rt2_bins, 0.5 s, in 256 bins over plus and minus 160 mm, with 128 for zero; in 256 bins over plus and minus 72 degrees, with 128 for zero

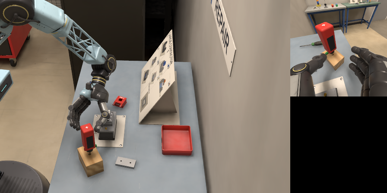R 614 -23 155, -8 -86 -50, -99 14 -9, 72, tips 0 -49 175, 30 47 178, 0 46 178, -30 47 178. Base. Camera 998 -977 1186, -11 75 -66, 99 16 1

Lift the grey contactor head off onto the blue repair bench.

0 134 144 133 152 114 75 135 128 128 128 128 128 128 128 128 128 128 128 128 128 128 128
